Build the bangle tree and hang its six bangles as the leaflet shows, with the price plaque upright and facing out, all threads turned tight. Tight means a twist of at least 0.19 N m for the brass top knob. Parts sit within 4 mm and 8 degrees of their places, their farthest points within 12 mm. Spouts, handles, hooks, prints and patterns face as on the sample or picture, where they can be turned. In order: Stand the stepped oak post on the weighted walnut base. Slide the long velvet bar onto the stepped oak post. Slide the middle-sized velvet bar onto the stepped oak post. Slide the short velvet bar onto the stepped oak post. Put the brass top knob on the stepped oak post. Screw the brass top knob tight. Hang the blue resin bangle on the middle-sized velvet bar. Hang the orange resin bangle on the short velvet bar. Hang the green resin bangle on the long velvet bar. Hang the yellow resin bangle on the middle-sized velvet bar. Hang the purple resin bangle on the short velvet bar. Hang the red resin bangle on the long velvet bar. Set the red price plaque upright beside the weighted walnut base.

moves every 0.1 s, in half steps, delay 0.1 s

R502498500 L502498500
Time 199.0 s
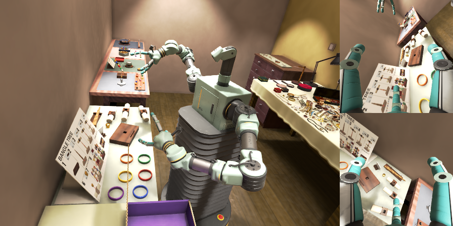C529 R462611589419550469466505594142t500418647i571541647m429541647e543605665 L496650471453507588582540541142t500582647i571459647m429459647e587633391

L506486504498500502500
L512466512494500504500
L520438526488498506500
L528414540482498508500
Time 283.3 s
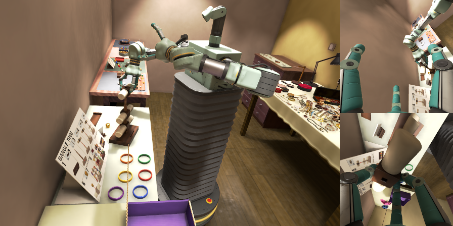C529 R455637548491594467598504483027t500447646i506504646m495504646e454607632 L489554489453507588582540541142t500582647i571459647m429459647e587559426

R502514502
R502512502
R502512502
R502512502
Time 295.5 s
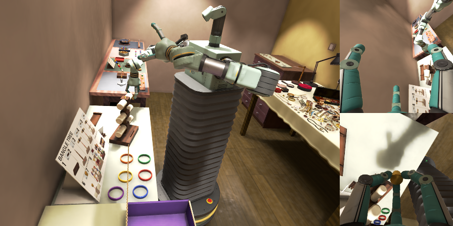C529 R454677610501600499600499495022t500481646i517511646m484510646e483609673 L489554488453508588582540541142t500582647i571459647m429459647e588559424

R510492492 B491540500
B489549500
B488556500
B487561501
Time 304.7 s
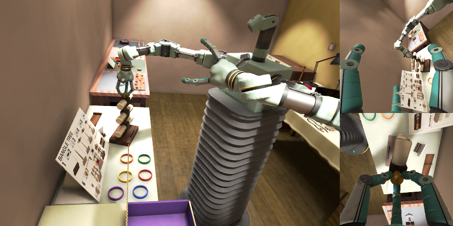C529 R449643549500600500418500557022t500482645i516512646m484511646e502581596 L534554436453507588582540541142t500582647i571459647m429459647e631559373

R502500500500622500500
R502500500500588500500t499529482m535481473
hold
hold
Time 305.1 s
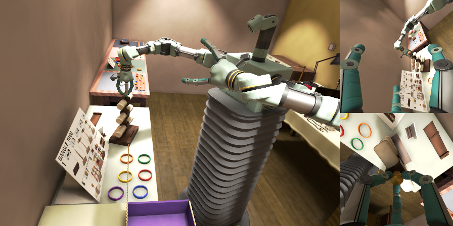C529 R448643548500600500475500597022t500482645i516512646m484511646e501578595 L534554436453507588582540541142t500582647i571459647m429459647e631559373

hold
hold
R502496500
hold
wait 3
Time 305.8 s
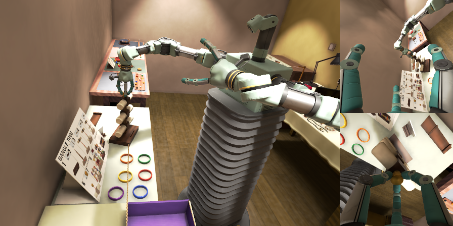C529 R448643548500600500482500598022t500482645i517512646m484511646e501577595 L534554436453507588582540541142t500582647i571459647m429459647e631559373

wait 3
Rt499527483i466479473m533481475
Rt500514493i481489489m518490490
Rt500499500i499500500m501500500
Rt500498500i501501500m499501500
Rt500497500i502501500m498501500
Rt500497500i503502500m497502500
Rt500494500i505502500m494503500
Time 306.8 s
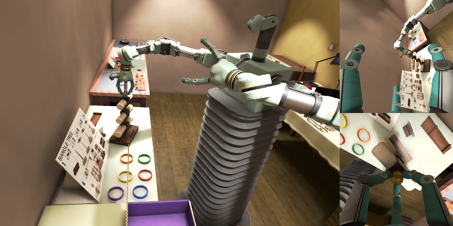C529 R448643548500600500481500598027t500479646i519513646m482512646e501577595 L534554436453507588582540541142t500582647i571459647m429459647e631559373

Rt500494500i506502500m494503500
Ri504501500m495501500
Rt500497501i502500500m498500500
hold
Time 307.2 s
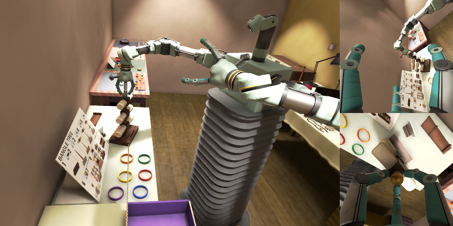C529 R448643548500600500481500598039t500473646i524515646m476515646e501577595 L534554436453507588582540541142t500582647i571459647m429459647e631559373

hold
R502498502
R502498502500474500500
R502498502500432500500
R502498502500394500500
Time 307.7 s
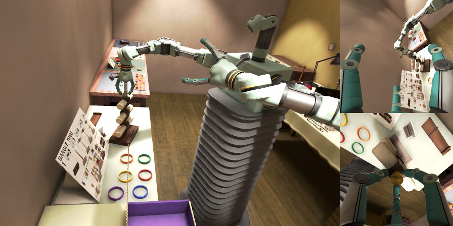C529 R448643548500600500474500597041t500471647i524515646m476514646e501578595 L534554436453507588582540541142t500582647i571459647m429459647e631559373

R502498502500374500500
R502496502500368502500
R502496500500368502500
R504496500500368500500
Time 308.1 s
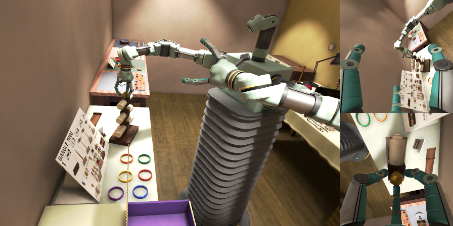C529 R448643549500600500416500555041t500471647i524515646m476514646e501581596 L534554436453507588582540541142t500582647i571459647m429459647e631559373

R504498500500368500500
R504498500500368500500
R502498500500368500500
R502498500500368500500
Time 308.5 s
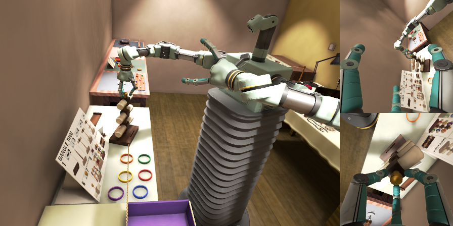C529 R448643549500600499402500480041t500471647i524515646m476514646e502584596 L534554436453507588582540541142t500582647i571459647m429459647e631559373

R502496500500368500500
R502496500500368500500
R502498500500368500500
R502498500500368502500
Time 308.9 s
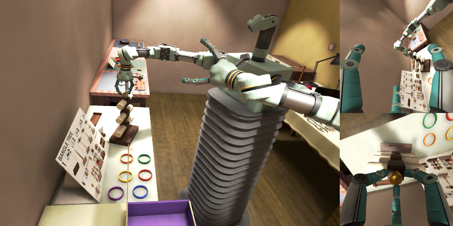C529 R448643549501600499445500416041t500471647i524515646m476514646e501587595 L534554436453507588582540541142t500582647i571459647m429459647e631559373

R504498500500368502500
R504496500500368502500
R504496502502368500500
R502498502502368500500
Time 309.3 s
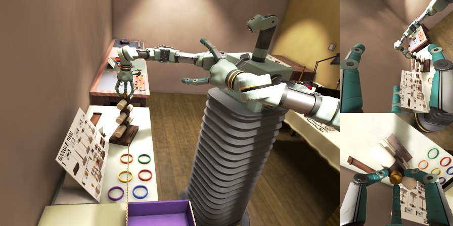C529 R448643548500600499521499402041t500471647i524515646m476514646e501591595 L534554436453507588582540541142t500582647i571459647m429459647e631559373

R502498500500368500500
R502498500500368500500
R502496500500368500500
R504496500500368500500
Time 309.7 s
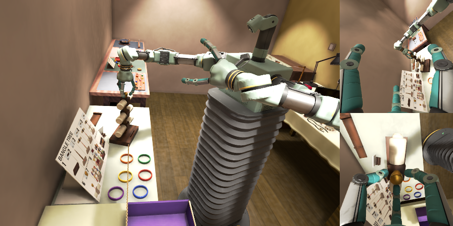C529 R448643549501600500589500454041t500471647i524515646m476514646e501595593 L534554436453507588582540541142t500582647i571459647m429459647e631559373

R504498500500368500500
R504498500500368500500
R502498500500368500500
R502496500500368502500
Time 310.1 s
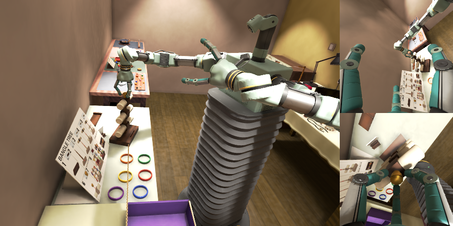C529 R448643549501600501598499521041t500471647i524515646m476514646e501598592 L534554436453507588582540541142t500582647i571459647m429459647e631559373

R502498502500368500500t500501500
R504496502500368500500t500506500i496497500m504497500
R504498500500368500500
R504498500500394500500t500506500
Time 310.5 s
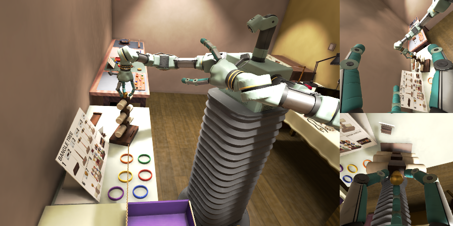C529 R448643549500600500554499584036t500474647i523514647m477513646e502602591 L534554436453507588582540541142t500582647i571459647m429459647e631559373

R502498500500438500500t500506500i496498500m504498500
R502496502500476500500t500506500i496498500m504498500
Rt500506500i496498500m504498500
Rt500502499i499499499m501499499
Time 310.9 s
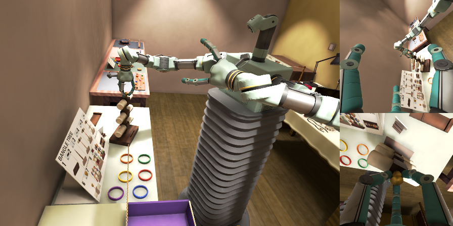C529 R448643548500600501520499598027t500480647i519511647m481511647e502604590 L534554436453507588582540541142t500582647i571459647m429459647e631559373

Rt500513493i484490491m516490491
Rt500524486i471483480m529483480
Rt500531480i464479471m536479471
Ri465479472
Rt500529481m535480472
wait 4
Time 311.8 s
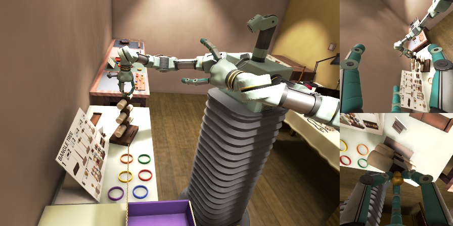C529 R448643549500600501520499598022t500483646i517511646m483510646e502604590 L534554436453507588582540541142t500582647i571459647m429459647e632559373

R504492500
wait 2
R502492500500506502500
R502492500500542502500
R502492500500584500500
R502492502500618500500
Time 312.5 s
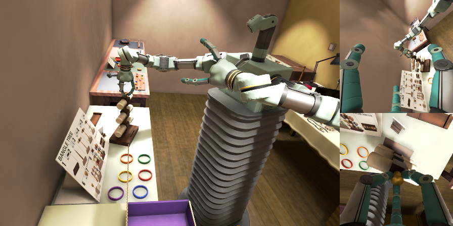C529 R448643549500600501532499595022t500483646i518510646m483510646e502604590 L534554436453507588582540541142t500582647i571459647m429459647e632559373

R502492502500630500500
R502492502500632502500
R502492502500632502500e496482500
R502492502500632502500
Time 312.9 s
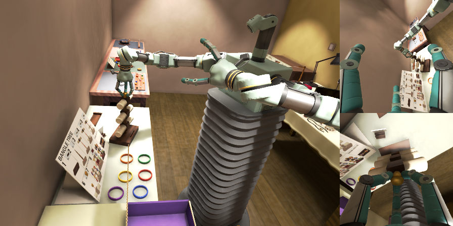C529 R448643549500600501588499547022t500483646i518510646m483510646e501599592 L534554436453507588582540541142t500582647i571459647m429459647e632559373

R502492502498632500500
R502492502498632500500
R504492502500632500500
R504492502500632500500
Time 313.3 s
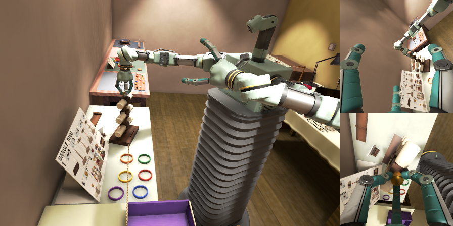C529 R447643549501600500596499470022t500483646i518510646m483510646e501596593 L534554436453507588582540541142t500582647i571459647m429459647e632559373

R506494502500632500500
R506494502500632500500
R506492502500632500500
R506494502500632500500
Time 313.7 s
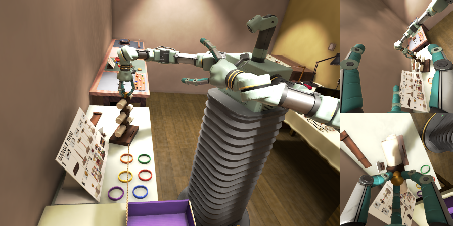C529 R448643550501600500547499412022t500483646i518510646m483510646e502592595 L534554436453507588582540541142t500582647i571459647m429459647e632559373

R506492502500632500500
R506494500500632500500
R506494498502632500500
R506494498502632500500
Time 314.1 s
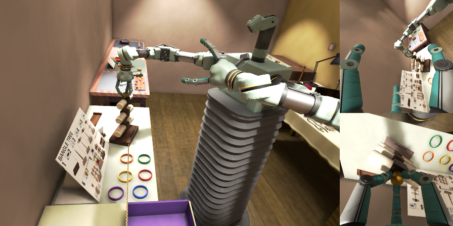C529 R448643550500600499470499404022t500483646i518510646m483510646e502589596 L534554436453507588582540541142t500582647i571459647m429459647e632559373

R506494498500632500500
R506492498500634500500
R506494498500634500500
R506494496500632500500
